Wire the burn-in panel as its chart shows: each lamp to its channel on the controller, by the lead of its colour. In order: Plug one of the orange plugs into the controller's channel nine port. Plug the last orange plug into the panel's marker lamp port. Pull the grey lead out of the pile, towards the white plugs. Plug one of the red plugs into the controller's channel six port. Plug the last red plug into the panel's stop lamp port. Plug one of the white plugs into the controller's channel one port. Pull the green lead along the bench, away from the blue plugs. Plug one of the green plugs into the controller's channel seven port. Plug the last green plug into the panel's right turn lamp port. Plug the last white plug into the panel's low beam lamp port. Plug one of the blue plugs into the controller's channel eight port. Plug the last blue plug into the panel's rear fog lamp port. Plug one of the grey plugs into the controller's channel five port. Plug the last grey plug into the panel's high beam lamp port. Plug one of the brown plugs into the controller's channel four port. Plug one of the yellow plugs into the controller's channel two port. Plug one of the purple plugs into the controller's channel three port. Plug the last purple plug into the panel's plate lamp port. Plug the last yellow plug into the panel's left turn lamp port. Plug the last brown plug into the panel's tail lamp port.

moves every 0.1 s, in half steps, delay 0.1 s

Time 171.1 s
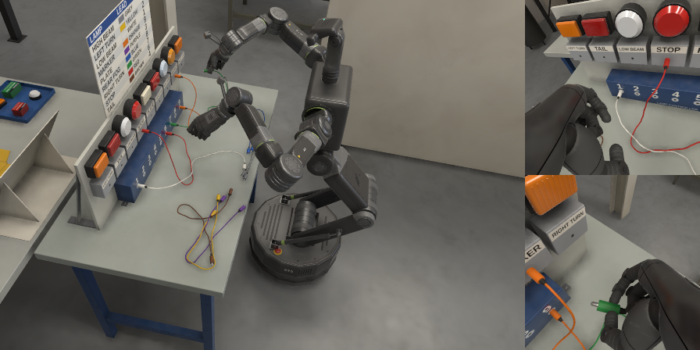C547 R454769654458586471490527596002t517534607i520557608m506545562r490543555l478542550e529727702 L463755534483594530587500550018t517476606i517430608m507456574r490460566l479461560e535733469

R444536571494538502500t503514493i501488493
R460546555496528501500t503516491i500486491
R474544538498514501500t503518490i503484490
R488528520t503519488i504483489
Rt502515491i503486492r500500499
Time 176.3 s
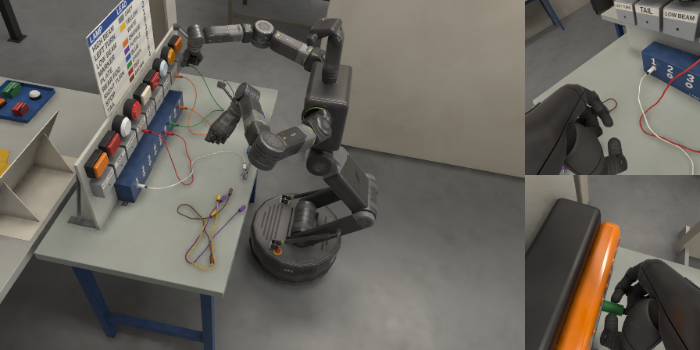C547 R426778673456588481527533591009t516530607i518563609m506545563r490543556l478542551e516734684 L473771543471594516547500588009t517470606i518436607m506457574r491460566l478461559e519721483

R587470490503486497500m500500506r500498506l501499505 L537542530500438497500e446456592
R604476489506472498500t501501500i500499500m500500505r500499505l501499504 L534542529500438497500e451466593
R612482490510460497500i500499500m500499504l500499504 L531542529500440497500e458478588
R614482501513450497500r500500502 L531540529500440497500e459496577
R612476515516444497500m500500502r500500501l500500501 L530540527502438496500e460514563
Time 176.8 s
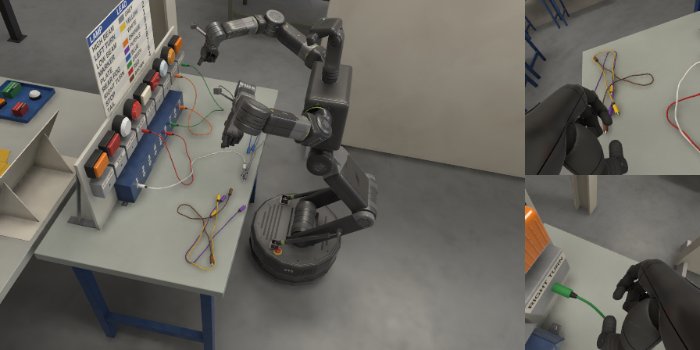C547 R448771671460589478510528595012t517528606i517566608m506544573r490540565l479539558e528729702 L482783550469595498495500600011t517472607i517435608m506457574r490460566l478462560e507709507

R607468535517442499500r500500501 L530542527502438496500e463522553
R600462551518442501500 L531542526502440499500e468526543
R593456564520442502500 L531544526502440499500e472528538
R583456569519446505500 L531544526502440499500
R573456569518452506500 L530544527503440497500e475544517
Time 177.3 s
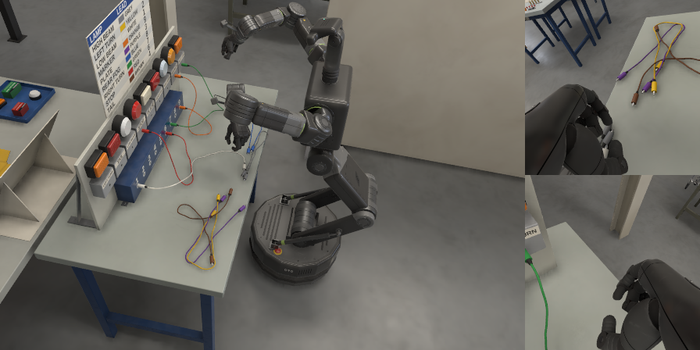C547 R475764680471592475463513592012t517528606i517566608m506544574r490540566l479539559e555728722 L490794556476596483444500583011t517472607i517435608m506457574r490460566l478462560e498714521

R564460564515460506500 L533544528503440497500
R553468550511472504500 L533546528503440497500
R538476534505484503500 L534548527504440499500
R520486515 L535552528504440499500
R507494502 L537552530503442500500
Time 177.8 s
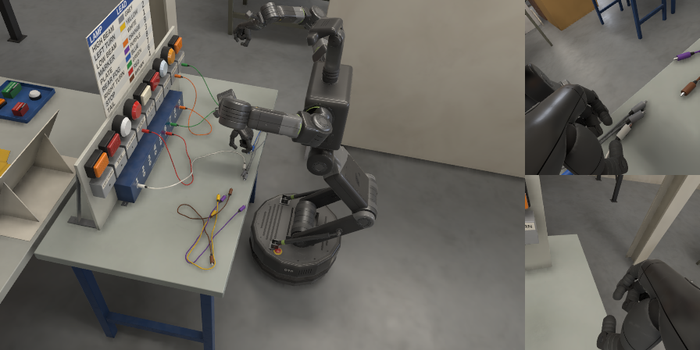C547 R490755695474594478436500577012t517528606i517566608m506544574r490540566l479539559e579736731 L499806564489596475409500542011t517472607i517435608m506457574r490460566l478462560e493724524

L531544526503458500500
L525532518503478500500
L516516510502492499500
hold
hold
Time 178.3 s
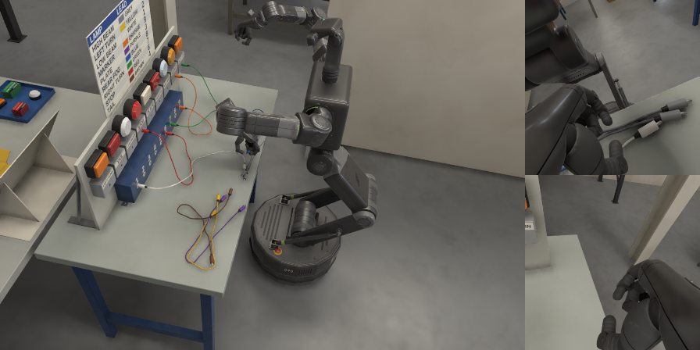C547 R491755696474594477436500577012t517528606i517566608m506544574r490540566l479539559e580736732 L506816570497596474401500512011t517472607i517435608m506457574r490460566l478462560e491731524

hold
hold
hold
R500496497 L500498497
R501496494 L502498496
hold
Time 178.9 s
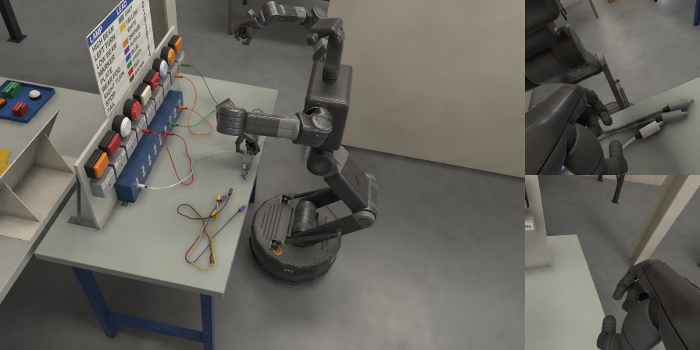C547 R491755696474594477436501577012t517528606i517566608m506544574r490540566l479539559e580736732 L506816570497596474401501512011t517472607i517435608m506457574r490460566l478462560e491731524

hold
hold
L498506481501496502500
L495516465501494502500
L492526452501492502500e508526450
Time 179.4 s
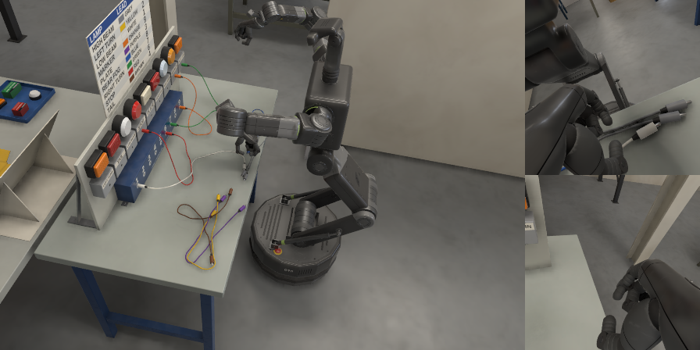C547 R491755695474594477436501577012t517528606i517566608m506544574r490540566l479539559e579736731 L506817568497597474401500510011t517472607i517435608m506457574r490460566l478462560e491731523

Re502494499 L491532451500490500500e509536447
L494532464500492500500
L498524481
L501516494
L499504498
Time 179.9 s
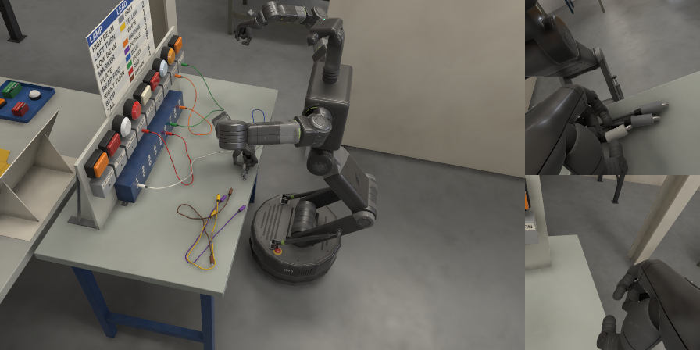C547 R490755695474594477436500577012t517528606i517566608m506544574r490540566l479539559e580735731 L504824559499597474400500505011t517472607i517435608m506457574r490460566l478462560e492738514

L492500499
L483500498
L479500499
L479500499
L482504499
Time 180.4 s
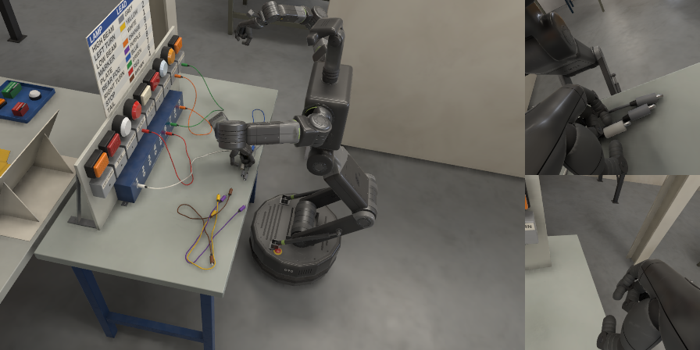C547 R491755695474594477436500577012t517528606i517566608m506544574r490540566l479539559e580735731 L501825559499597474400500505011t517472607i517434608m506457574r490460566l478462560e492738514

L484508500
L490506500
hold
hold
hold
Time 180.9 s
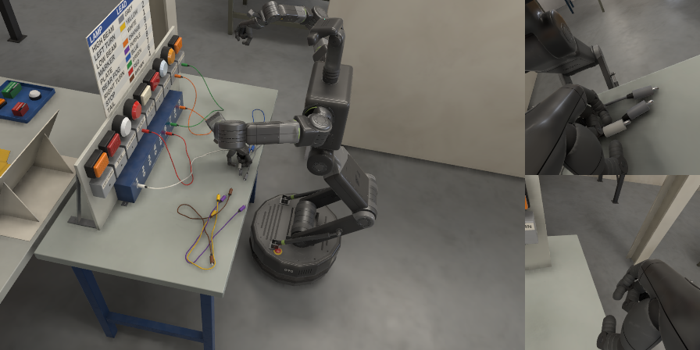C547 R491755695474594477436500577012t517528606i517566608m506544574r490540566l479539559e580735731 L498825560499597474400500505012t517472607i518434607m506457574r490460566l478462560e492739515

Li500500502
L499498498
L499490498
L495488497i499500501
L490492498
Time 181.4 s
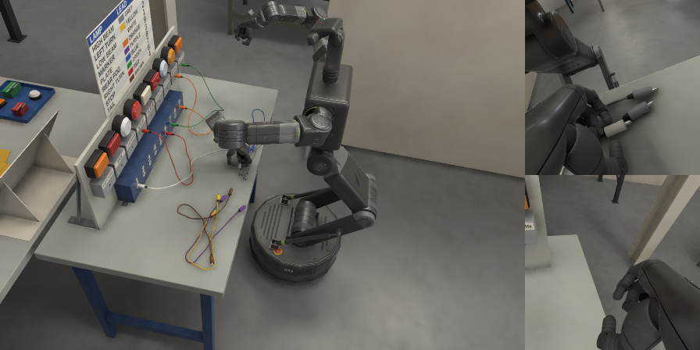C547 R491755695474594477436501577012t517528606i517566608m506544574r490540566l479539559e580735731 L498824560499597474400500505012t517472607i518434609m506457574r490460566l478462560e492739515

L486498498
L485500497i500500499
L485504497
L485510497
L488512497
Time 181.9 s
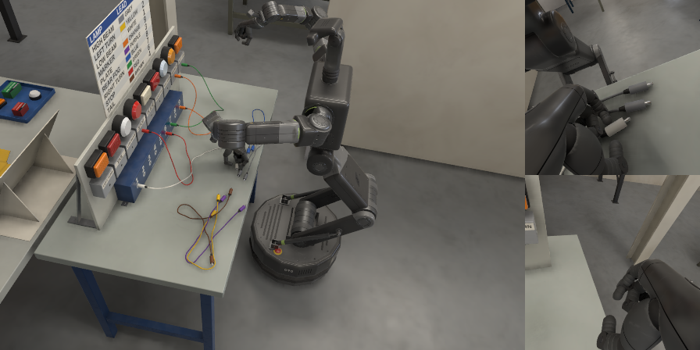C547 R491755695474594477436500577012t517528606i517566608m506544574r490540566l479539559e580735731 L494825560499597474400500505012t517472607i517434608m506457574r490460566l478462560e491739516

hold
hold
Lt500501500
hold
Lt500498500i500503500
Lt500496500i501505500
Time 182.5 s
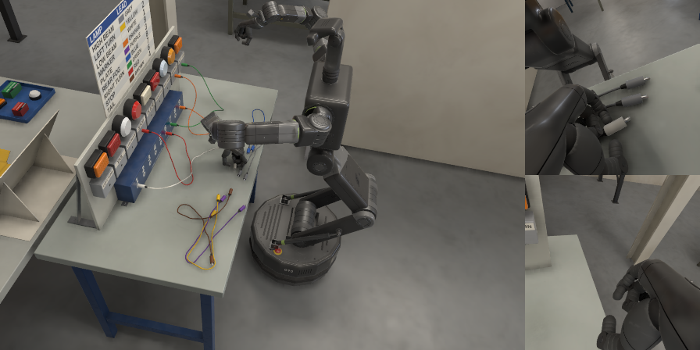C547 R491755695474594477436500577012t517528606i517566608m506544574r490540566l479539559e580735731 L493826559498597474400500505011t518471606i517434608m506457574r490460566l478462560e491740516

hold
Lt500497500i501505500
Li500505500
Lt500498500i500505500
Lt500501500i500501500
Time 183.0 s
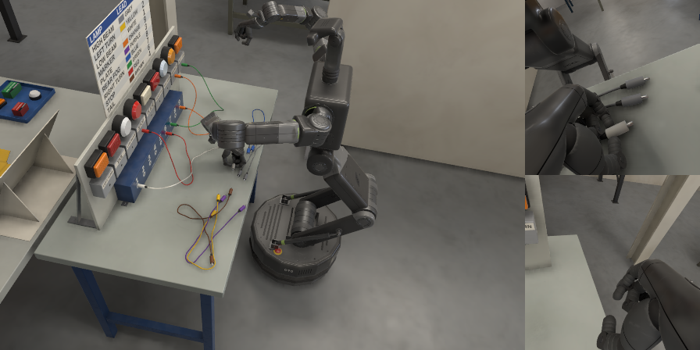C547 R490755695474594477436500577012t517528606i517566608m506544574r490540566l479539559e580735731 L493826559498597474400500505004t518467606i518441608m506457574r490460566l478462560e491740516

Lt500494497i501507496m500500499r500500499l501499499
Lt502486492i503513491m500500497r500500497l501499497
Lt502481489i504517488
Lt502487493i503513493m500500497r500500497l501500497
Lt501490496i502510496m500500497r500500497
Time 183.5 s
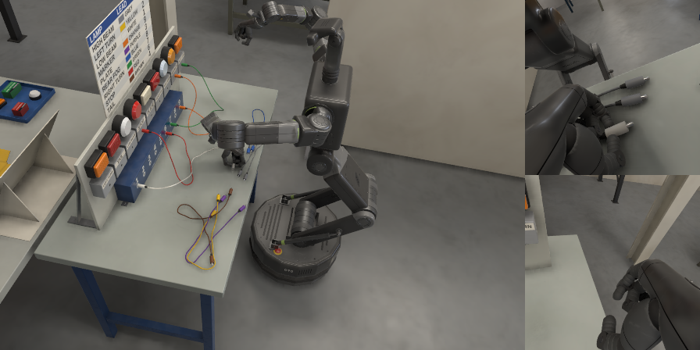C547 R490755695474594477436501577012t517528606i517566608m506544574r490540566l479539559e580735731 L493826559499597474400500505000t518465605i519443606m506457571r490460563l479461557e491740516

Lt501493497i502508497m500500497r500500497l500500498
Lm500500497r500500497l500500498
Lm500500497r500500497l500500498
hold
L502492499m500500497r500499498l500499498
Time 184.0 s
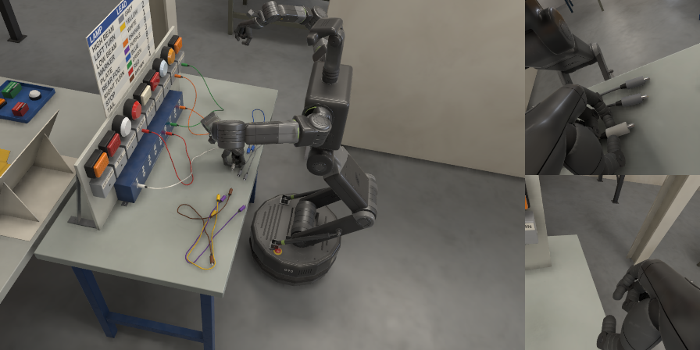C547 R490755695474594477436501577012t517528606i517566608m506544574r490540566l479539559e580735731 L493826559498597474400500505001t518465606i520442608m506457566r490460559l479461553e491740516

L502480499
L500460497500504500500
L499440496498510501500m500499499r499499499l500499499
L492420493498522504500
L480406488497534505500
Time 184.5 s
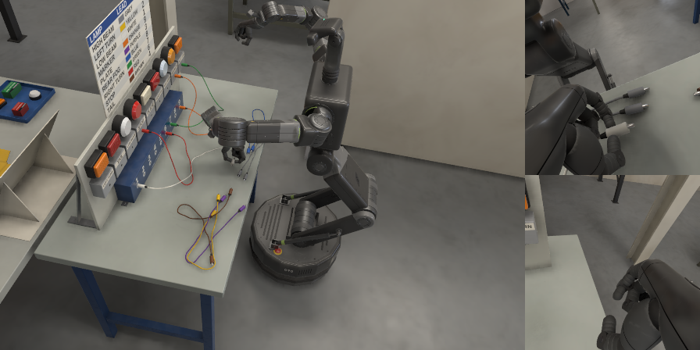C547 R490755695474594477436501577012t517528606i517566608m506544574r490540566l479539559e580735731 L492817559497596474400499510001t518465606i520442608m506456563r490459557l478459551e492736515

L465404482497542505500t501491496i500510495m500499499r500498499e515436509
R502498499 L448408477495548507500t502489495i501511494e515442509
L435420470496550508500t502487493i502513492e515454503
L424432463496552508500t503485492i503515491
L418440458498554510500t503483490i502516489
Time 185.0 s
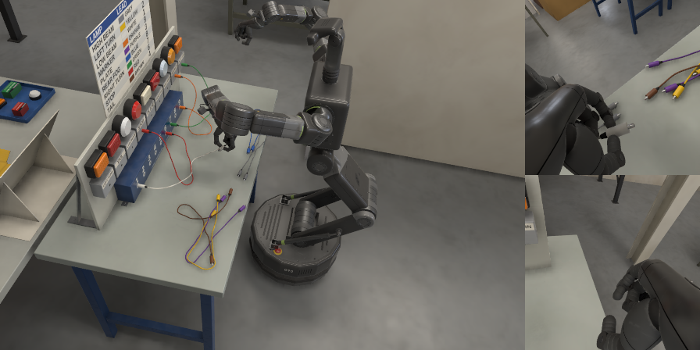C547 R490755695474594477436500577012t517528606i517566608m506544574r490540566l479539559e580735731 L479794554480595476412494548002t518465606i520443607m506455562r490457556l478459551e496722516

L412444458497556512500t503481489i503517488
L413448459499556511500i504517489
L413448459499556511500
L412448458502556512500
L411448456502556512500
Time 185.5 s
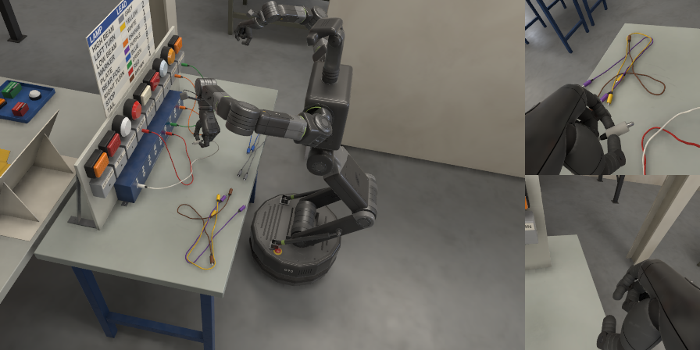C547 R490755695474594477436501577012t517528606i517566608m506544574r490540566l479539559e580735731 L456780545464593490446488584001t518465605i519443607m506455562r490457556l478459551e500717511

L408450456503556510500e527488463
L408454456505554509500
L405466455506552511500
L403486452506548511500
L408512453506544508500
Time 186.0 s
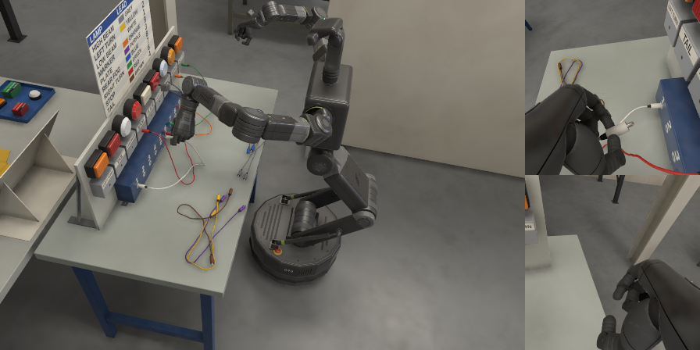C547 R491755695474594477436500577012t517528606i517566608m506544574r490540566l479539559e580735731 L432769535457589513491482598001t518465605i519443607m506455562r490457556l478459551e506715501

L422536457505540506500
L444548468504528505500
L462544479501514504500
L480530488
L493514495501502502500t502483490i504516490l500499500
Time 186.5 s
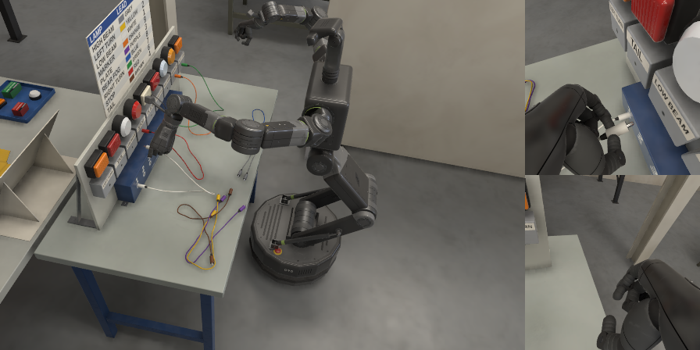C547 R490755695474594477436500577012t517528606i517566608m506544574r490540566l479539559e580735731 L416778528459588526516479597001t518465605i519443607m506455562r490457556l478459551e505723497

Lt501488493i502512493r500499499l500499499
L503500500501500502500t501492496i502508496m500500499
hold
hold
L502498499t502492496m500500501l500500501
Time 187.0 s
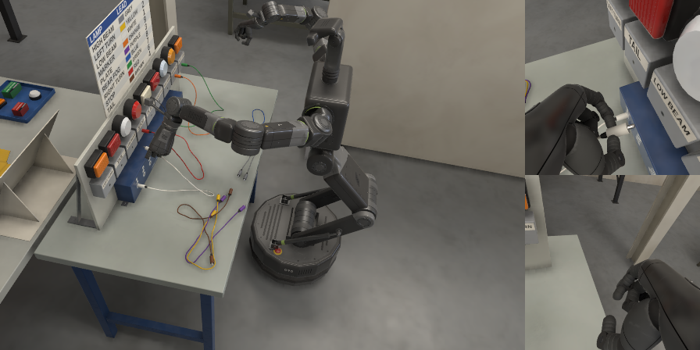C547 R490755695474594477436500577012t517528606i517566608m506544574r490540566l479539559e580735731 L415779527459587526517479596002t518465606i520443608m506455561r490456555l478458550e505724496

hold
L503496500
hold
hold
hold
L483498504498498494500
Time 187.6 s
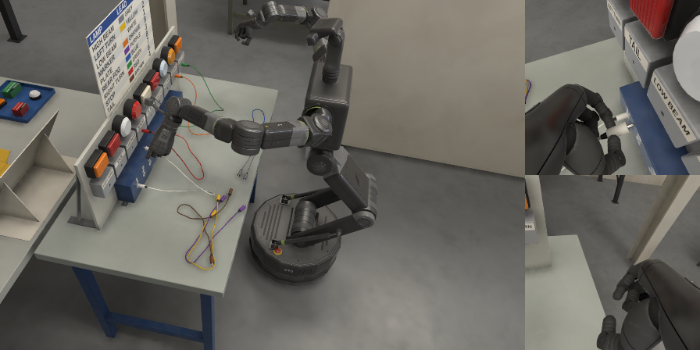C547 R490755695474594477436500577012t517528606i517566608m506544574r490540566l479539559e580735731 L415779528459587526517479596002t518466606i520443608m506455562r490456555l478458551e505724496

L464498506497496490500
L456498509498498491500
L462498507499498496500
L474498503
L484496500
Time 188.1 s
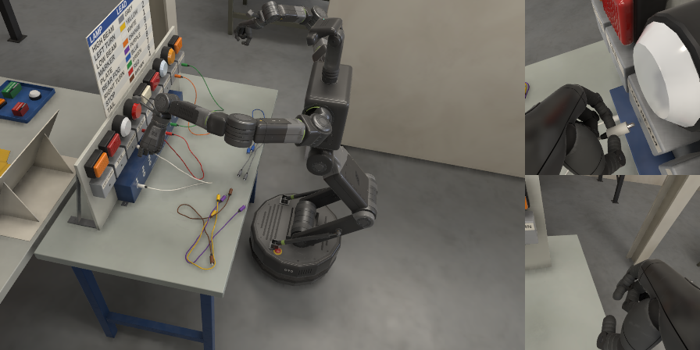C547 R490755695474594477436501577012t517528606i517566608m506544574r490540566l479539559e580735731 L407779529464590524513479597002t518466606i520443608m506455562r490456555l478458551e499725506

L490496500500500500500
L491496502
L494498499
Lt503490495i501510494r500500501
Lt503488494i501512493
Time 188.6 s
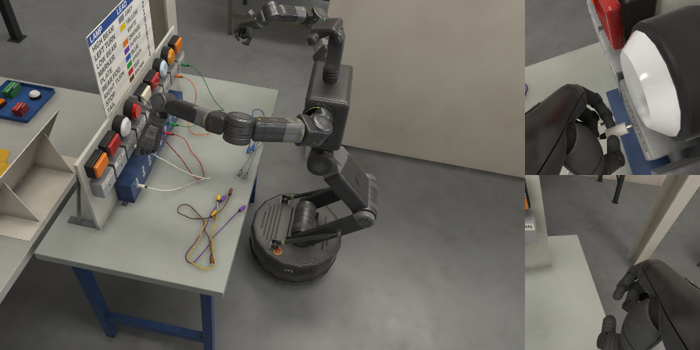C547 R491755695474594477436500577012t517528606i517566608m506544574r490540566l479539559e580735731 L405779529464590524513479597002t517465606i520443608m506455562r490456555l478458551e497726509

Lt504486492i502514491
Lt504484491i502515490
Lt504482490i504517489
L497498500
L500498500
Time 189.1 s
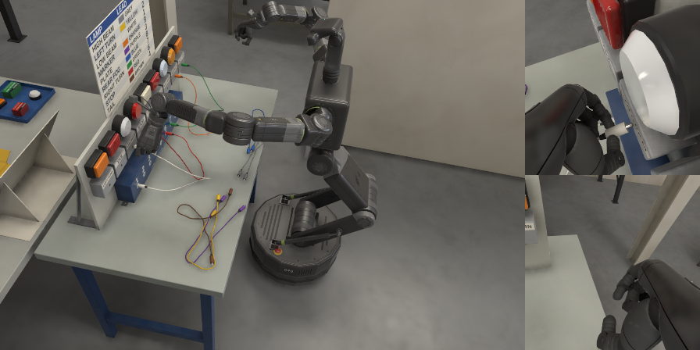C547 R491755695474594477436500577012t517528606i517566608m506544574r490540566l479539559e580735731 L405779529464590524513480597001t517465605i519443607m506455562r490456556l478458551e497726509

L509498498
L513498497
L509500495500502500500
L503498497500504500500t502487494i502512493m500500499r499500499l501500499
L496498498t502492496i502508495
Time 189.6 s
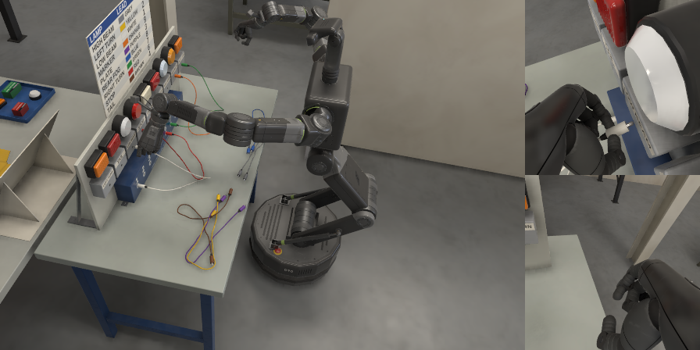C547 R490755695474594477436501577012t517528606i517566608m506544574r490540566l479539559e580735731 L406779529464590524514480597001t519465605i519443607m506455562r490456556l478458551e498726507

L493498501i500508495
L490498503t502492496i497509495
L491498502t502491496m500500501
Lt503489495i501511494l500500501
Lt504487493i503513492
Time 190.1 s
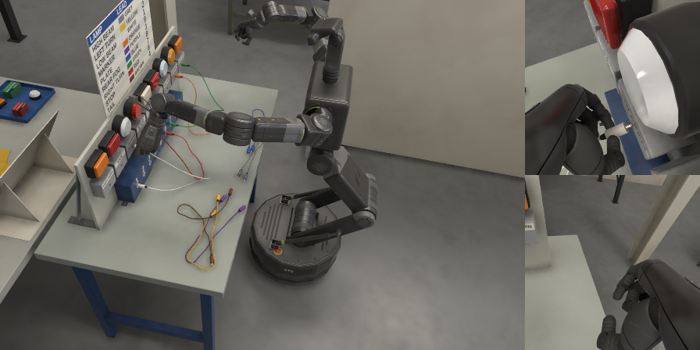C547 R491755695474594477436500577012t517528606i517566608m506544574r490540566l479539559e580735731 L405779529464590524515480597002t517465606i518443608m506455562r489457555l478458550e497727509

Lt504485492i503514491
Lt505483491i504516490
Lt505481489i504517488
L504496499
L510498497
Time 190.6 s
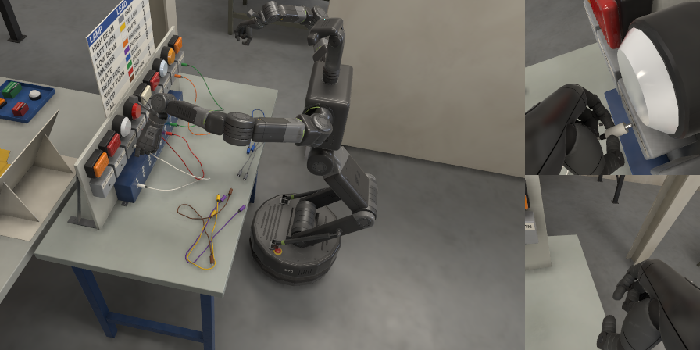C547 R491755695474594477436500577012t517528606i517566608m506544574r490540566l479539559e580735731 L405779530464590525515480597001t517465605i519443607m506455562r489456555l478458551e497727509

L512504498499492498500e503490503
L508510501500484497500t502485492i503514491l501500500
L501504504500486497500t501490495i502510494m500500499l500500499
L496502501t501493497i502508496
L493498501
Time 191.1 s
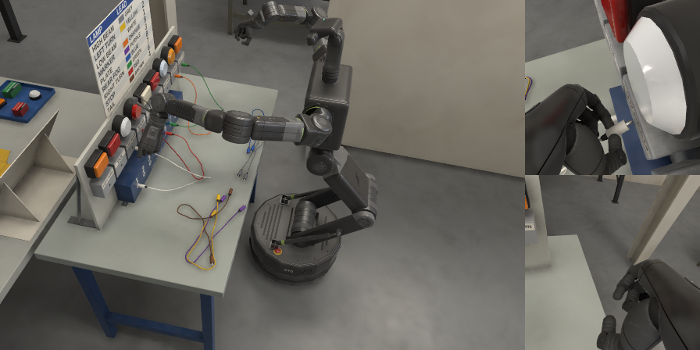C547 R490755695474594477436500577012t517528606i517566608m506544574r490540566l479539559e580735731 L405781530463590522507480598002t520465605i518443607m506455562r489456555l477458550e497726510

L492498499l501500500
Lt501490495i501510494m500500501
L494498499t501488494i501512493
Lt502486493i502514492
Lt503484491i503515490r500500501
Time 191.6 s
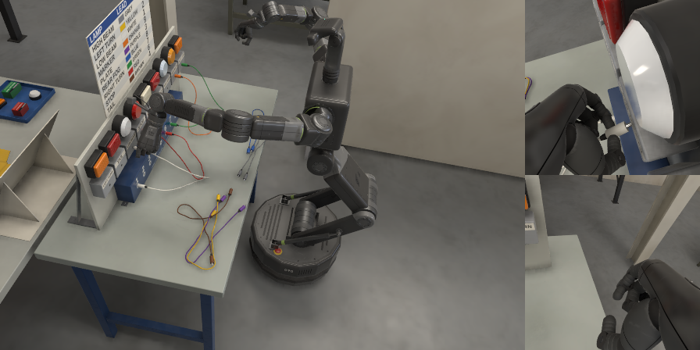C547 R491755695474594477436500577012t517528606i517566608m506544574r490540566l479539559e580735731 L404781530464591521507480598002t518465605i519443607m506455562r489456555l478458550e496726512

Lt504482490i503517488
hold
hold
L506496498
L513496497
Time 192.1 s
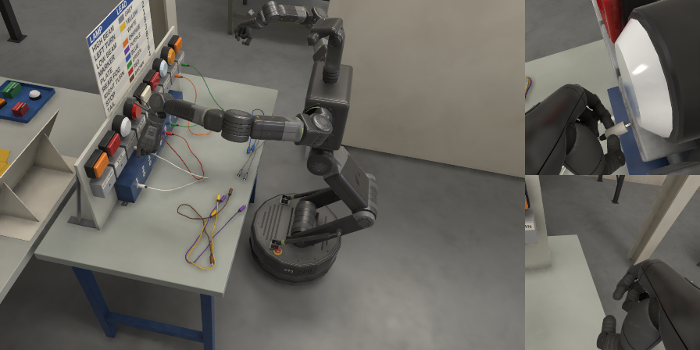C547 R491755695474594477436500577012t517528606i517566608m506544574r490540566l479539559e580735731 L404781530463591521507480598001t518465605i519443607m506455563r489457556l478458550e496726512

L510494497
L506492498t502486493i503514492r500500499
L500494500t501490495i502510494m500500499
L494496502t500493497i501508496
L490498500
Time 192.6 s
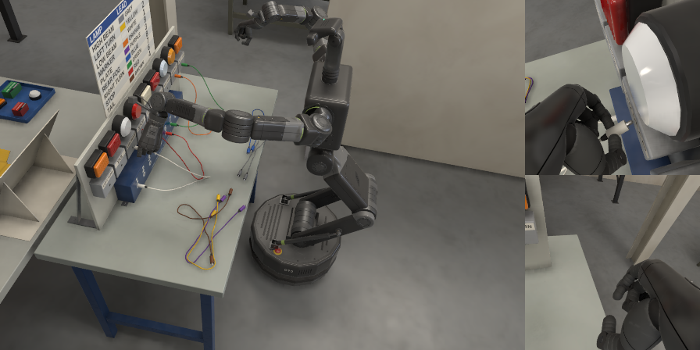C547 R490755695474594477436500577012t517528606i517566608m506544574r490540566l479539559e580735731 L405780530463591521507480598002t519465606i518443607m506455562r490457555l478458550e496726511

L490498500
Lt502491496i502509495m500500501
Lt503489494i503511493
L496496501t503487493i503513492
Lt503485492i501515490
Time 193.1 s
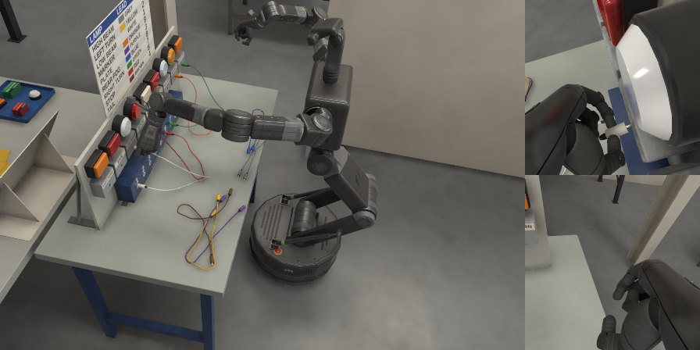C547 R491755695474594477436500577012t517528606i517566608m506544574r490540566l479539559e580735731 L404780529464591521506480598002t518465605i523443608m506455562r490457555l478458550e496726513

Lt504483491i500517488
Lt505482490i504517488
hold
Lt504482490
L496494498500502500500t505479488i505520486
L497492497500508503500t505478487i505520485
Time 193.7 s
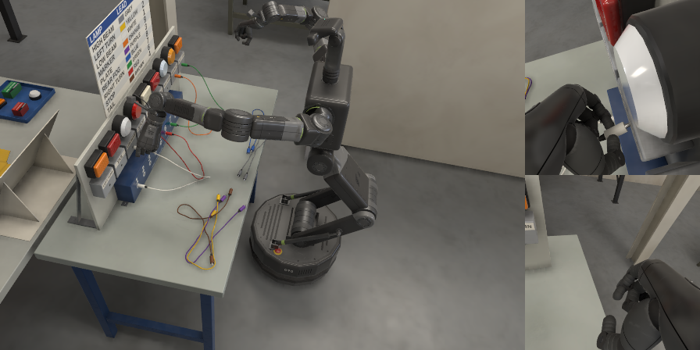C547 R491755695474594477436500577012t517528606i517566608m506544574r490540566l479539559e580735731 L404780530464591521507480598001t518465605i519443607m506455563r490457555l478458550e495726513

L495488497501512504500t504477486i505522485
L493488495500512503500
L490488498501506502500
L488490502501500502500
L488492504500496500500t506477485i505522483
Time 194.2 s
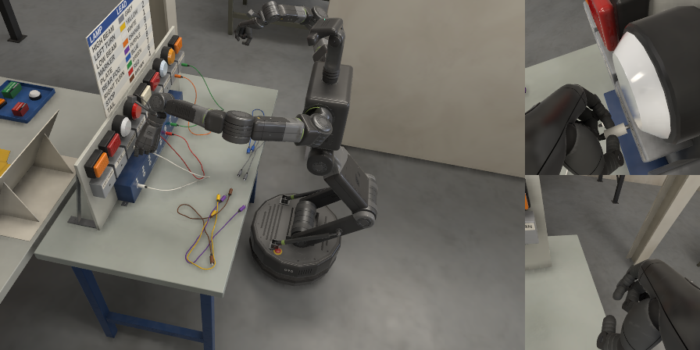C547 R491755695474594477436500577012t517528606i517566608m506544574r490540566l479539559e580735731 L404779529464590524514480597001t516465606i518443608m506455563r490457555l478458550e496726511

L485494504500494500500
L484494505500494500500
L481494505
L485494504500496500500
L487494503t505477485i505523483
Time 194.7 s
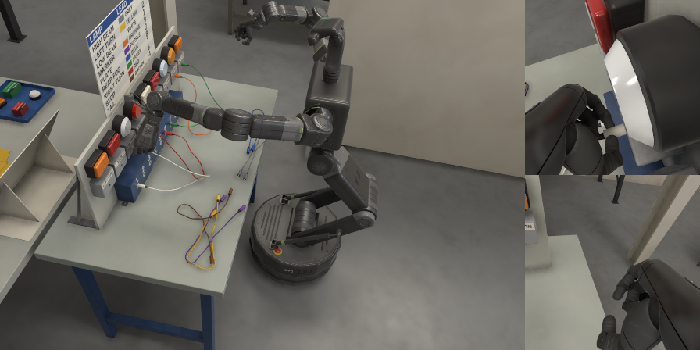C547 R491754695474594477436500577012t517528606i517566608m506544574r490540566l479539559e580735731 L402779530464591522509480598001t515464606i518443608m506455563r490457555l478458550e495727515

hold
hold
hold
L493496503500502503500t504488493i503513492
L494496502t501500500i500501500
L496496501t500501500i500499500
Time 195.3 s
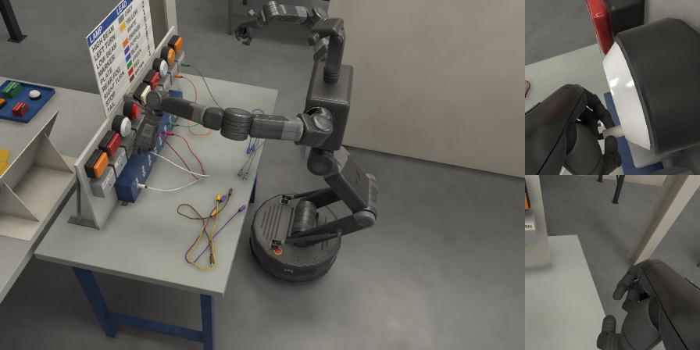C547 R491754695473594477436500577012t517528606i517566608m506544574r490540566l479539559e580735731 L402779530464591522508480598001t514464606i518443608m506455563r490457555l478458550e494727515

L497496503t500502500i500499500
Lt500502500i500499499
L504494502t500503500i500498499
L517484499t501506500i499493499m500501504r500502504l500500502
L532474495t502504501i499493499m500502507l501502505
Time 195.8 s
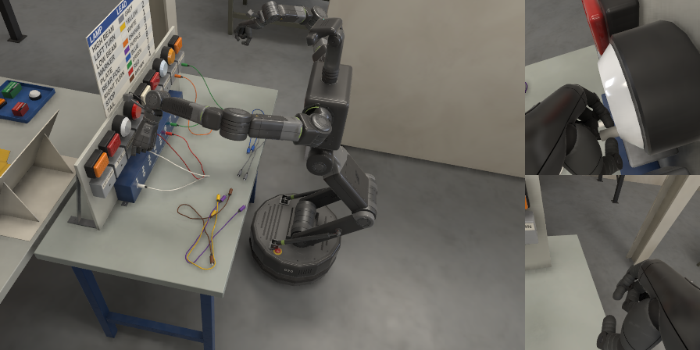C547 R490755695474594477436501577012t517528606i517566608m506544574r490540566l479539559e580735731 L401778530463590522509480598006t514467606i518439609m506455563r490457555l478458550e495727515

L557470488500498500500t503503500i500496499m500502508r500502507l501503506
L580472485499494498500i500500499m500500506r500500504l500501503
L601478483496484498500t501500500i500502500m500500504r500500504l501502503
L612486487495474497500l501501503
L617498499495468497500m500500502r500500502e535478464
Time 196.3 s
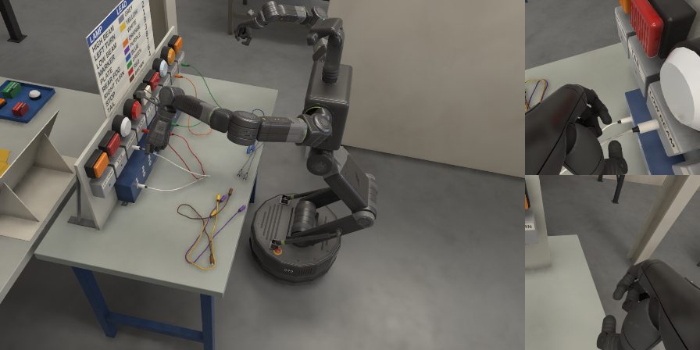C547 R491755695474594477436500577012t517528606i517566608m506544574r490540566l479539559e580735731 L417772527462591519504481598012t517472606i517433607m506457572r490459563l478460556e503720502

L614506514493466495500r500500502e523482481
L609516533493464495500l500500501e507486502
L601526550495462494500r500501501e491490520
L593532564495460494500e476492540
L584538573494460492500e465496556
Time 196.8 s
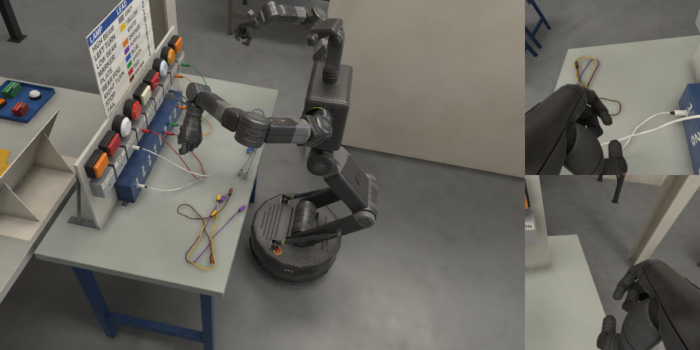C547 R491755695474594477436500577012t517528606i517566608m506544574r490540566l479539559e580735731 L444775532461592503474486596011t517471606i517434608m506457574r490459566l478461559e508716498

L581542579495458491500e460502565
L577542580497458493500e461506567
L578540581497458493500e463510568
L577540580498458491500e465514569
L577542580501458492500
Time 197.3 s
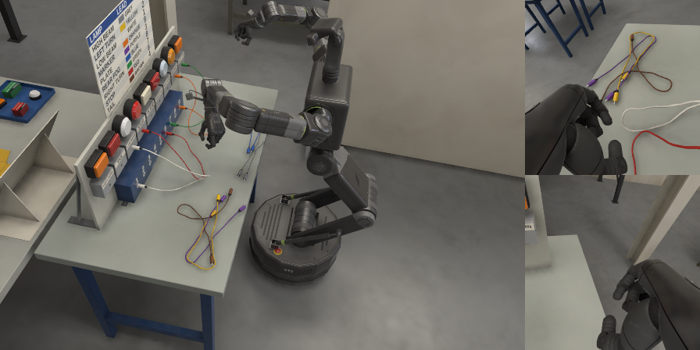C547 R490755695474594477436500577012t517528606i517566608m506544574r490540566l479539559e580735731 L465785550468594486442492581011t517472606i517434608m506457574r490460566l478461559e499717514

L577542580502458493500
L577542580502458493500
L577542580502458493500
L577544580502460493500
L577544577502460493500e484528557
